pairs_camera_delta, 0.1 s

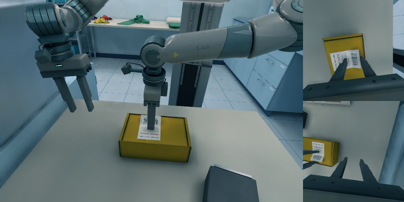R -228 20 547, 10 84 54, -99 5 11, 50. L 0 71 613, -4 79 61, 7 -61 79, 50. Base. Camera 488, 4 -84 -55

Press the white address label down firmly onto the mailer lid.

R: position x=+0 y=+0 z=+0 | L: position x=+1 y=-2 z=+9 rotation rx=+0.3 ry=+0.0 rz=+0.0 grip=+20 | base forward=+0 left=+0 turn_left=+0.0
